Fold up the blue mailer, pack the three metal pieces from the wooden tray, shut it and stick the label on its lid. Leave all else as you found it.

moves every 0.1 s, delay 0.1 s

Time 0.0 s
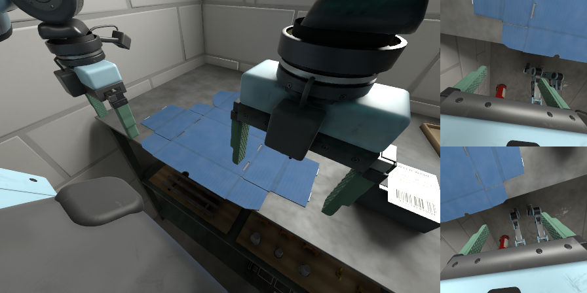C544 R518548283500600501580500440110e581510243 L443557324500600500580500439110e374503290 E537544

hold
R502501502
R509504511502502499500e503500498
R522508525505505498500e506498495
R538512538508507497500e510496491
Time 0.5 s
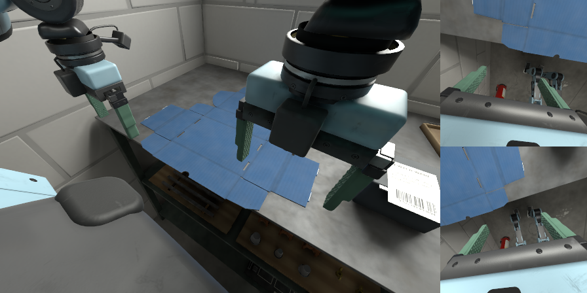C544 R523550288502600504578501437110e583510242 L443557324500600500580500439110e374503290 E537544

R556515546510508494500e514495487
R571515549511509491500e515496486
R581513545511509489500e515496485
R583510536510507489500e515496485
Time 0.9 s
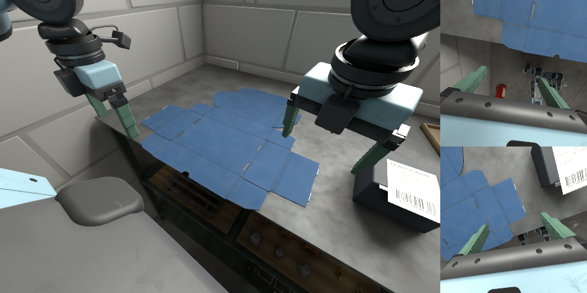C544 R551556307515597517570502428110e588509237 L443557324500600500580500439110e374503290 E537544

R574505525508505489500e513496486
R554501515506504491500e509498490
R530501508504502495500e505499494
hold
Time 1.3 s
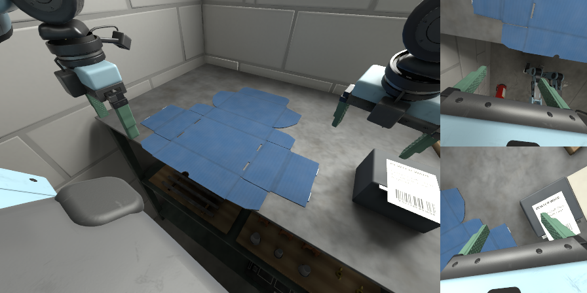C544 R574558315527593524566500425110e592508233 L443557324500600500580500439110e374503290 E537544

R501499500500500499500
R499499500500500499500
R500500500
hold
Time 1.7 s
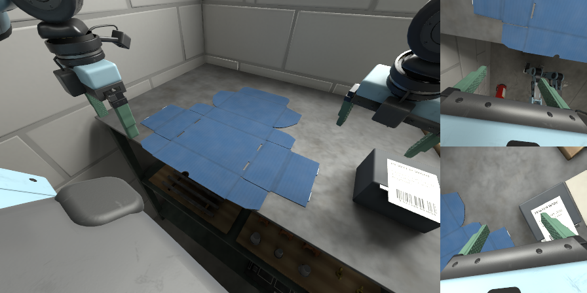C544 R575557315528593525566500425110e593507232 L443557324500600500580500439110e374503290 E537544

L500500501
L500501502500499498500
L500503504499498497500e495510503
L499504506499497496500e494514504
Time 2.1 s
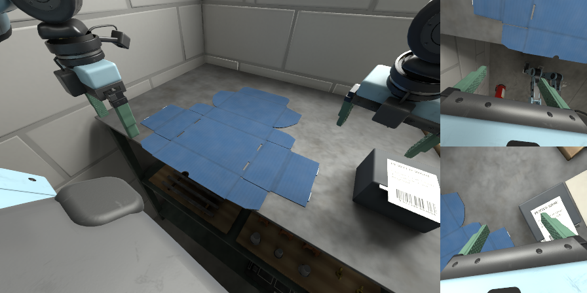C544 R575557315528593525566500424110e593507232 L443557325502600500580498441110e373505290 E537544

L500505508499497494500e493517504
L501505509498496493500e493521506
L502507510498496493500e493525508
L504510511497496492500e495528510
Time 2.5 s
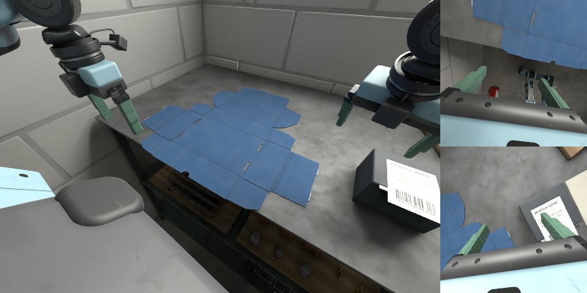C544 R575558315528593525566500424110e593508232 L443560328511599497583490445110e371511292 E537544

L507511512497497492500e497530513
L510512513497497492500e500532516
L514513514496497492500e503531518
L518514514496499492500e507533521
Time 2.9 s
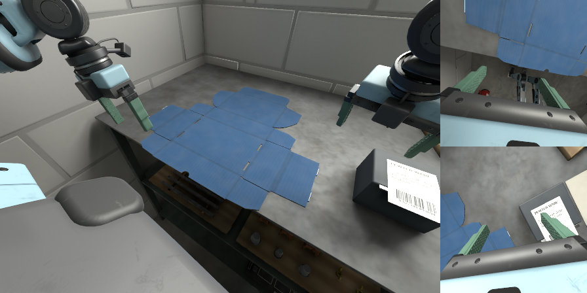C544 R575557315528593525566500425110e593507232 L447564333523597494583477449110e369524297 E537544

L522514513496500493500e511531523
L527513513496501494500e516528526
L531513512497502495500e520526527
Re499499500 L535511510498503497500e524522528
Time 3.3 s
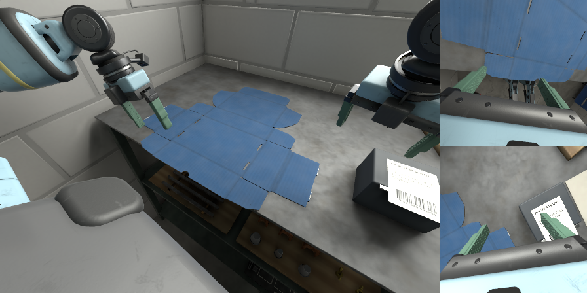C544 R575557315528593525566500424110e593507232 L459570340534593487579464451110e376540310 E537544

L537509509499503498500e528515528
L542506509500504499500e535511531
L543504507501505501500e536505529
L539502505502505503500e535498525
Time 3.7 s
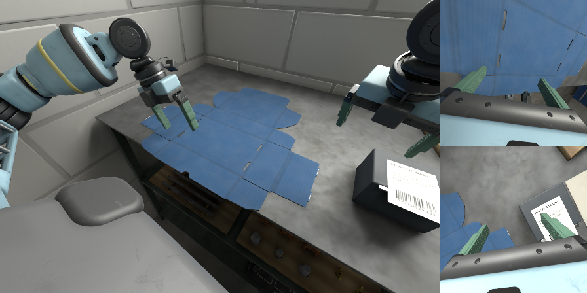C544 R575558315528593525566500424110e592507232 L476574343533593484576463446110e390545323 E537544

L537499505504505504500e537493523
L535497504505505505500e537488520
L534496504506505505500e536485517
L530494504507504505500e532482513
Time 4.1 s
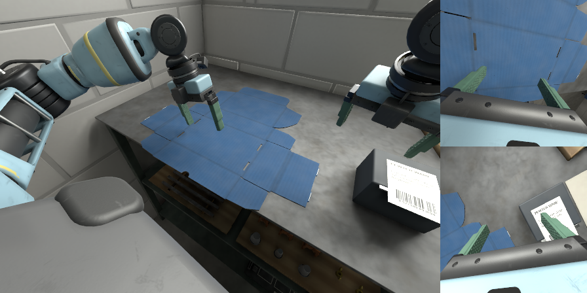C544 R575558315528593525566500424110e592507232 L491573345525596488574473438110e406541332 E537544

L526493504508503506500e530480510
Re499498500 L523491505509502506500e528479507
Re499499500 L520491504509502505500e525480505
L516492505508501505500e522482503
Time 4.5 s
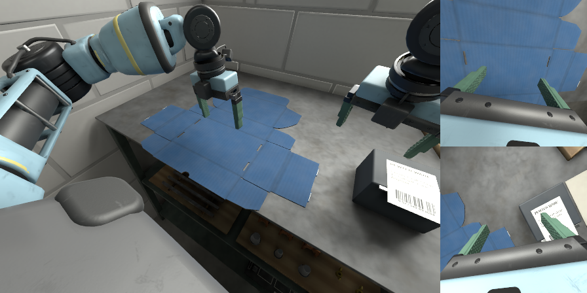C544 R575558315528593525566500424110e592507232 L501570347517598498573485434110e416534335 E537544

Re501503501 L513491505507501504500e518482501
L510492504506501504500e514485500
L507494503505500503500e513489500
L506495502504500502500e507490499
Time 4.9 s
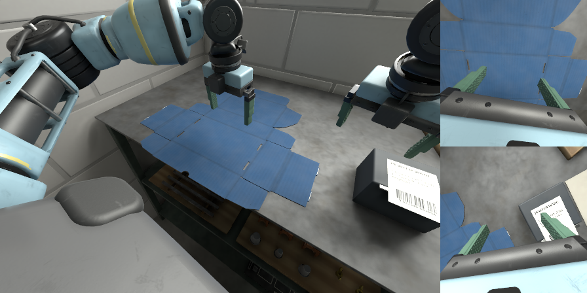C544 R575557315528593525566500424110e593508232 L506566349511599508573498432110e425525335 E537544

L503498501
L501498501501500500500
hold
hold
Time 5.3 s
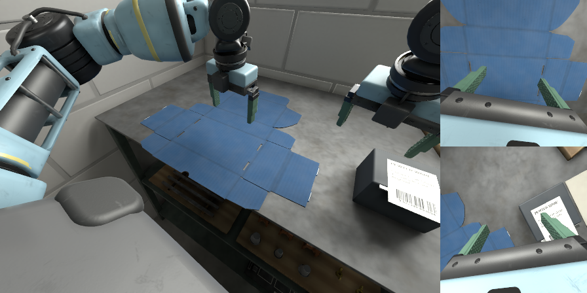C544 R575557315528593525566500424110e593508232 L507565349510599510573500432110e426524335 E537544

hold
B502501508
B506503525
B510506542
B513507551
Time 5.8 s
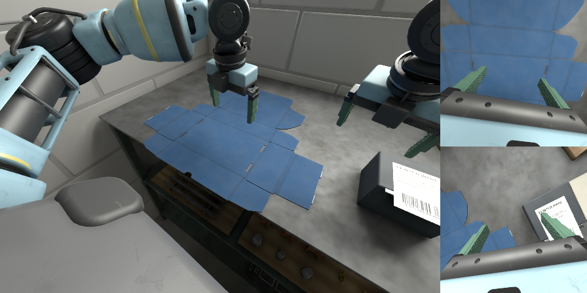C544 R575557315528593525566500425110e592508233 L507565349510599510573500432110e426524336 E537544

B512507549
B509505537
B504503519
hold
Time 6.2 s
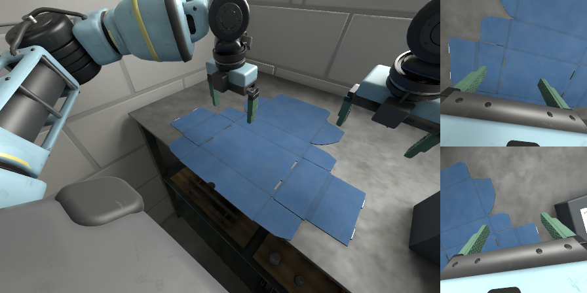C544 R575558315528593524566500424110e592507232 L507565349510599510573499432110e426524335 E537544

hold
hold
hold
hold
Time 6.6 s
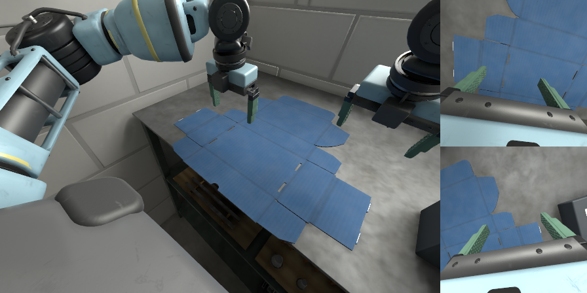C544 R575557315528593525566500424110e593508232 L507565349510599510573500432110e426524335 E537544

hold
hold
R501513500500500500460 L501511500500500500460
R502526500500500500460 L502522500500500500460
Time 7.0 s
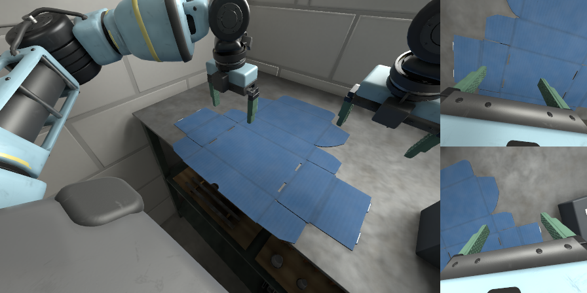C544 R576559315528593525566500425109e593508233 L507567349510599510573500432102e426525335 E537544

R502538499500501500460 L503529501500500500460
R503542499500501500460e506516503 L503529501500501500460
R502543499500500500460 L502529500500501500471
R501538499500500500460 L501528500
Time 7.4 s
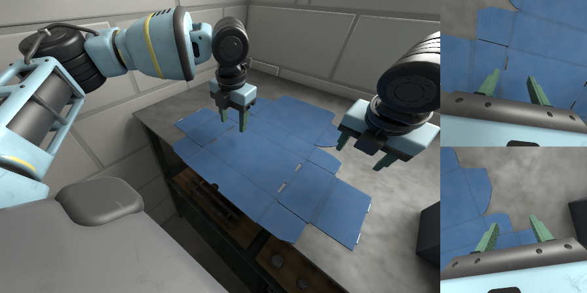C544 R576577315529593524565500424052e596516234 L508579350510599510572500431044e426530336 E537544

R501530500500500500460 L501523500
R501521500500500500463 L501517500
R500511500 L500511500
R501506499
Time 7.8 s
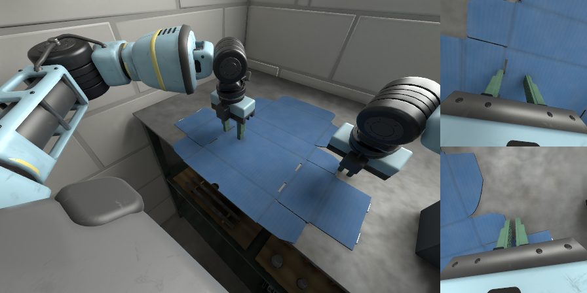C544 R577586315529593525565500424000e597521236 L509584350511599511572500431044e427533337 E537544

hold
hold
R498503503 L500513500e501501501
R494501506 L500514500
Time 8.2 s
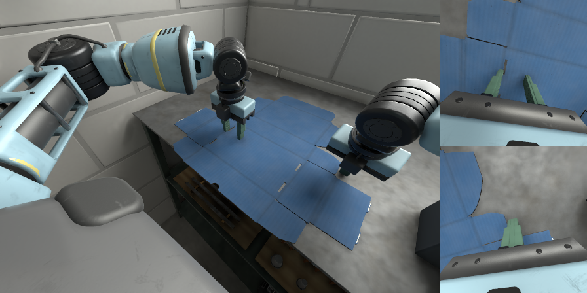C544 R576586315529592525565500424000e597521235 L509584350511599511572500431044e427533337 E537544

R493501507 L500515500
R495501506 L500517500
R496501505500500501500
R496499505 L500517500499500501500
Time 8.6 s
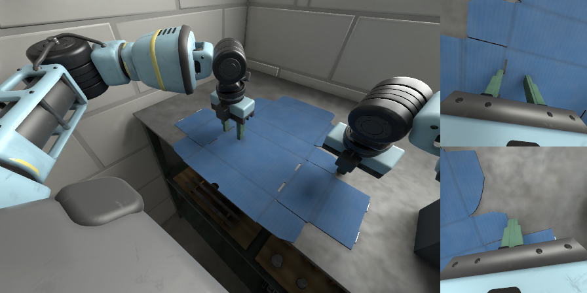C544 R575586316529593524565499424000e595521238 L509584351511599511572500431044e426532338 E537544

R495495506
R494489507
R492485508e494491502
R490483509e492489503
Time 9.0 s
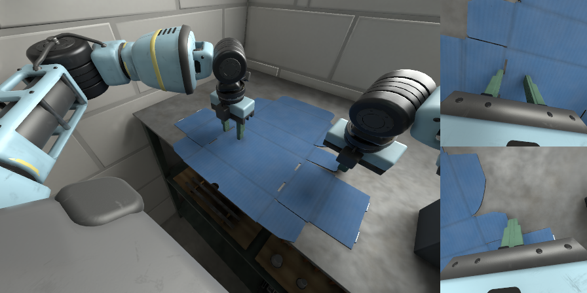C544 R575583317530593523564498423000e594520238 L509584350510599511573500431044e426532337 E537544

R488482511
R486482513502498502500
R489485512507496506500
R492489510512494510500
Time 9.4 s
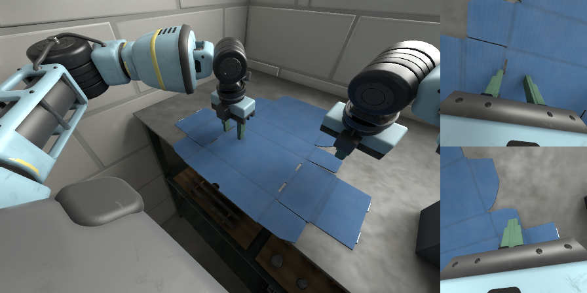C544 R570575320527593526566501425000e591516239 L509584350511599511573500431044e427532337 E537544

R495499508513494511500
R495507507510495509500
R498508505506497505500
hold
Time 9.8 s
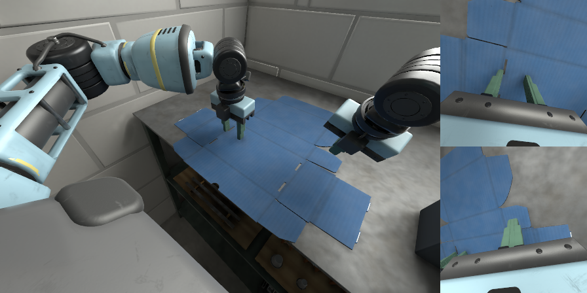C544 R568575323512590543570523432000e599521233 L509584350510599511573500431044e426532337 E537544

R500501502
hold
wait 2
R501502503
R502503504
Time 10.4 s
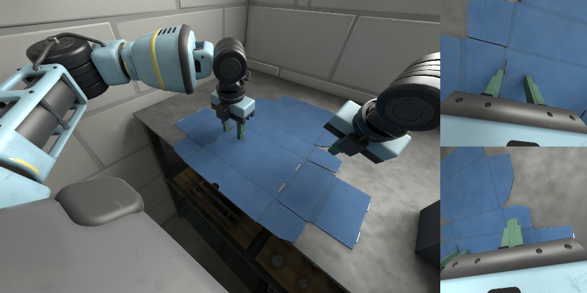C544 R568575323511589543570524433000e599521233 L509584350510599511573500431044e427532337 E537544

R502503503
hold
hold
R516500489491504493500e495488500
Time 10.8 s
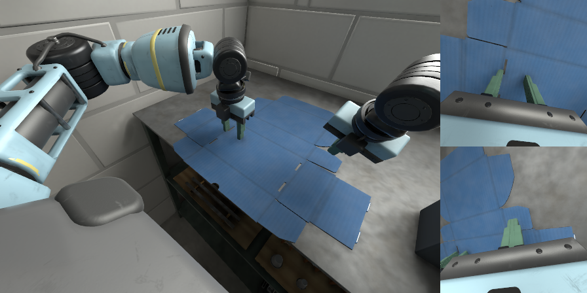C544 R568576323511589543570524433000e599521233 L509584350510599511573500431044e427532337 E537544

R529501478483508487500e490483503
R525512482486507488500e492494506
R514527491492504494500e497506506
R506528498
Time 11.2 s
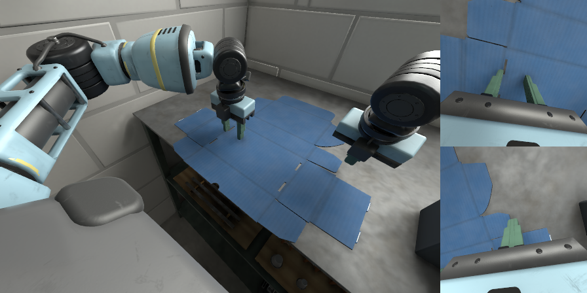C544 R577581316527593525565501424000e597518235 L509584350510599511573500431044e427532337 E537544

R502522501499500499500
R501513501
hold
hold
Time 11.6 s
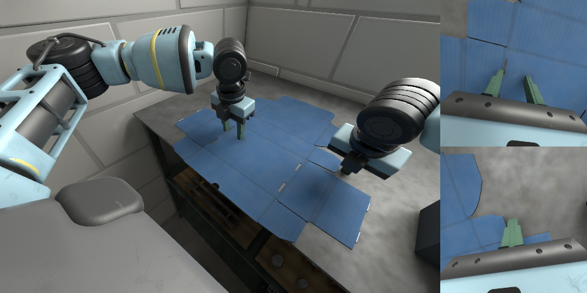C544 R577586316528593525565500424000e597521236 L509584350511599511573500431044e427532337 E537544

R495503503
R491503505
R490503506
R493502505500500501500
R494502504
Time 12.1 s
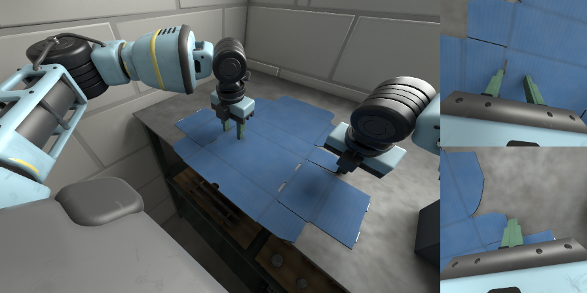C544 R576586316529593524565499424000e595521237 L509584350510599511573500431044e426532337 E537544

R494501504
R494496505
R493490506
R491486507
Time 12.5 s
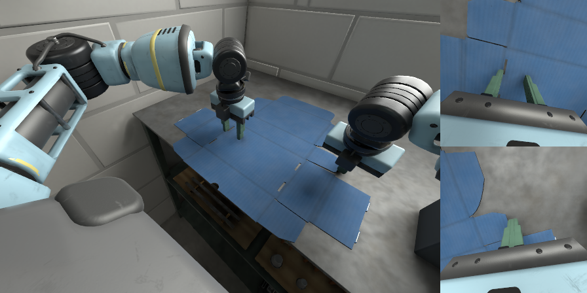C544 R575584317530593524564499423000e594520238 L509584350510599511573500431044e426532337 E537544

R490485508
R488484510
R487484511501498502500
R486487512506496507500e502494495
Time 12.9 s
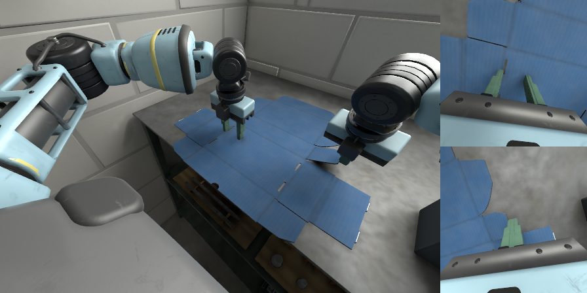C544 R573577319530592524564499424000e592517239 L509584350510599511573500431044e426532337 E537544

R486492512512493511500
R488502509513492512500
R493509508510494510500
R497508506506497506500
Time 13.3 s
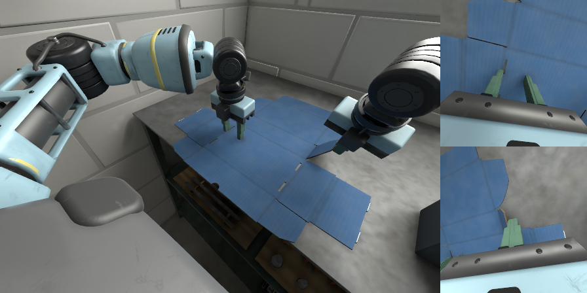C544 R569574322514591540570519431000e598519233 L509584350511599511573500431044e427532337 E537544

hold
hold
R496496506498496498500
R492491512497492497500
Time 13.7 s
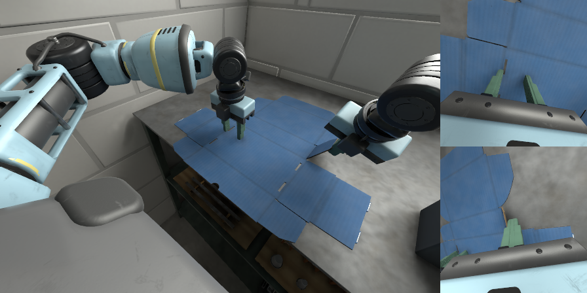C544 R568575323511590543570524433000e599520233 L509584350511599511573500431044e427532337 E537544

R486491518502491502500
R482495522507492508500
R480502522508494509500
R480507522507496507500e494510510
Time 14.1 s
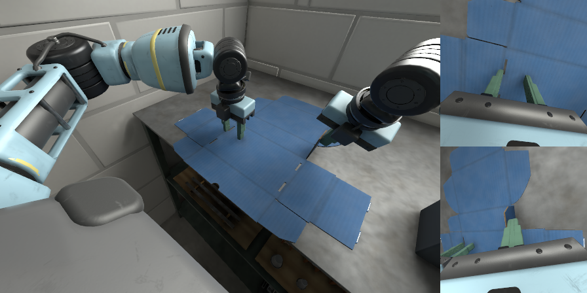C544 R562572329503589546577528442000e597522236 L509584350510599511573500431044e427532337 E537544

R481513520505497505500
R484516517503498504500
R488519513502499502500
R492518510
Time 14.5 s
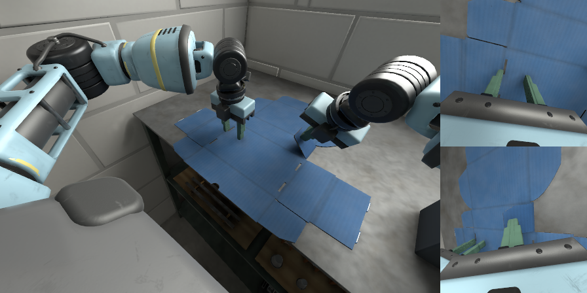C544 R553577337493584553577539449000e593529241 L509584350510599511573500431044e427532337 E537544

R494516507
R497511505
R502500501499500500500
R506488497498501499500
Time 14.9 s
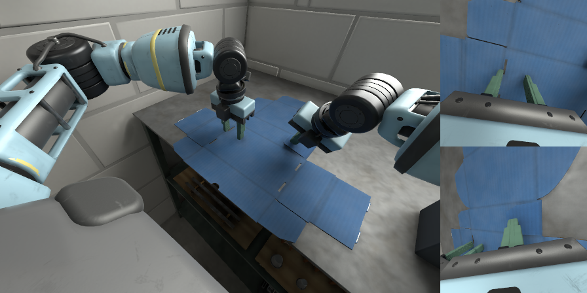C544 R551582339493584554577539449000e592531243 L509584350510599511573500431044e427532337 E537544

R512481491497502497500
R516480487496502496500e505479490
R520484484495503495500
R521490482494503494500
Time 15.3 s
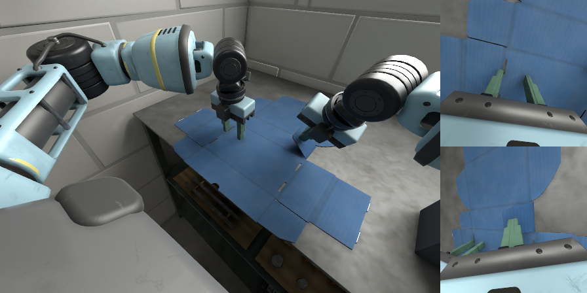C544 R556575335497586551577534446000e593525240 L509584350510599511573500431044e427532337 E537544

R521497483493504493500
R517500482492504493500
R505495473491503497500 L500514500
R490490463491501502500e507485486 L500512500
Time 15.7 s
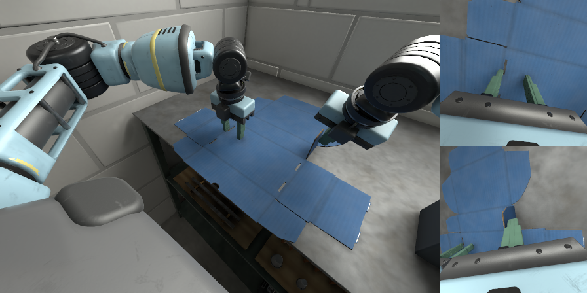C544 R564572325509591541576520438000e596519235 L509584350510599511573500431044e427532337 E537544

R472493458492501504500e505486488 L498511498
R457501457493501504500e500488494 L497511497
R447508460495500503500e493490502 L495511495
R443512464 L493511493
